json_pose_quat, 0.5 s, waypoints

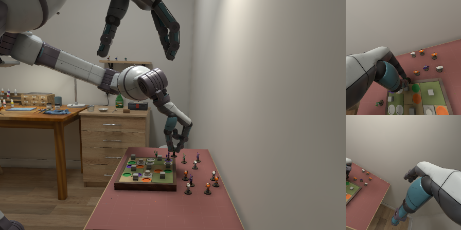R 652 -234 1214, 0 0 -100, 100 0 0, 119, tips 21 -14 152, 30 130 154, 6 130 155. L 749 87 893, -13 -10 -99, -93 -33 16, 0, tips 22 -43 153, 24 -69 155, 9 -54 87. Base. Camera 726 -764 1181, 1 98 -19, 100 -1 3
{"right": {"position": [0.652, -0.234, 1.214], "rotation": [0.001, -0.707, -0.707, 0.000], "gripper": 0.119, "thumb": [0.021, -0.014, 0.152], "index": [0.030, 0.130, 0.154], "middle": [0.006, 0.130, 0.155]}, "left": {"position": [0.749, 0.087, 0.893], "rotation": [0.080, 0.816, -0.573, -0.023], "gripper": 0.000, "thumb": [0.022, -0.043, 0.153], "index": [0.024, -0.069, 0.155], "middle": [0.009, -0.054, 0.087]}, "base": [0.000, 0.000, 0.000]}

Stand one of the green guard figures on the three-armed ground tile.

{"right": {"position": [0.653, -0.234, 1.214], "rotation": [0.000, -0.707, -0.707, 0.000]}, "left": {"position": [0.726, 0.070, 0.852], "rotation": [0.122, 0.819, -0.559, -0.038], "thumb": [0.021, -0.047, 0.153], "index": [0.025, -0.066, 0.154], "middle": [0.009, -0.054, 0.088]}, "base": [-0.001, -0.001, 0.000]}
